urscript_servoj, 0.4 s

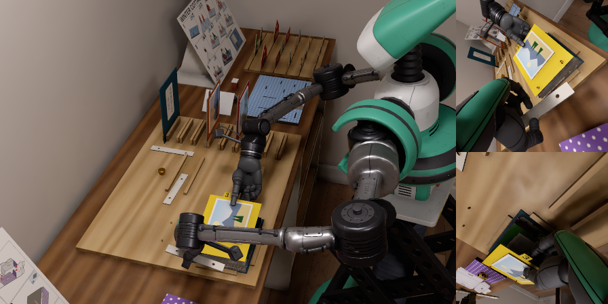R joints 71 6 -85 86 89 -50 146, 364 275 889, -26 96 -12, 1 -12 -99, 1, tips 15 39 124, 24 54 125, 5 55 125, -10 43 56, -22 42 51. L joints 84 111 -90 100 133 -64 -107, 348 508 911, 29 8 -96, -25 97 0, 9, tips 18 -29 107, 18 -62 108, 7 -45 65, -10 -42 58, -21 -40 53. Torso joints 240. Base. Camera -207 1284 1923, 41 -69 -60, -86 -51 0
servoj([1.2429, 0.0979, -1.4866, 1.5025, 1.5478, -0.8746, 2.5447]) # right
rq_move(254) # right
set_thumb([0.015, 0.039, 0.124]) # right
set_index([0.024, 0.054, 0.125]) # right
set_middle([0.005, 0.055, 0.125]) # right
set_ring([-0.010, 0.043, 0.056]) # right
set_little([-0.022, 0.042, 0.051]) # right
servoj([1.4704, 1.9367, -1.5707, 1.7407, 2.3223, -1.1247, -1.8644]) # left
rq_move(231) # left
set_thumb([0.018, -0.029, 0.107]) # left
set_index([0.018, -0.062, 0.108]) # left
set_middle([0.007, -0.045, 0.065]) # left
set_ring([-0.010, -0.042, 0.058]) # left
set_little([-0.021, -0.040, 0.053]) # left
set_torso([0.240])
set_base([0.000, 0.000, 0.0000])

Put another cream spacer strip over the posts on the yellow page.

servoj([1.3210, 0.0441, -1.5254, 1.4866, 1.4983, -0.9642, 2.6556]) # right
rq_move(255) # right
set_thumb([0.015, 0.040, 0.124]) # right
set_middle([0.006, 0.055, 0.125]) # right
set_little([-0.021, 0.042, 0.051]) # right
rq_move(242) # left
set_thumb([0.017, -0.031, 0.106]) # left
set_index([0.019, -0.057, 0.106]) # left
set_middle([0.007, -0.045, 0.066]) # left
set_little([-0.021, -0.040, 0.054]) # left
set_base([0.000, 0.000, -0.0002])
